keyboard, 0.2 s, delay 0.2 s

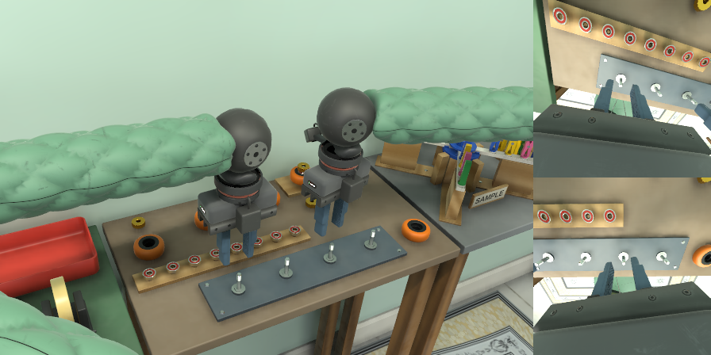R 141 583 699, 0 100 0, 77 0 63, 31. L -16 584 619, 0 100 0, 87 0 49, 31. Camera 667, 3 57 82, 100 -6 0

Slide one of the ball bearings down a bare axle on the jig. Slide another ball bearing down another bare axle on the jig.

R> a19 f23 w20 e5 L> a13 f22 w23 e1
